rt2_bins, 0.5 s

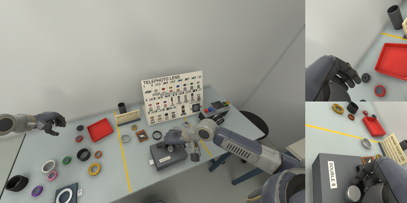R 373 -129 91, 0 0 -100, 40 92 0, 19, tips 11 23 125, 19 70 125, 7 45 69, -10 42 62, -22 41 56. L 482 398 192, 1 0 -100, -99 17 -1, 31, tips 15 -24 124, 21 -69 125, 4 -70 125, -12 -70 122, -28 -72 110. Base. Camera 113 -8 702, 70 -8 -71, -11 -99 0

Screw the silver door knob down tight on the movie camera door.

0 128 128 128 128 128 128 255 130 142 127 129 113 125 128 128 128 128 128 128 128 128 128 128 128 128 128 128 128 173 128 128 128 128 128 128 128 128 128 128 128 128 128 128 128 128 128 128
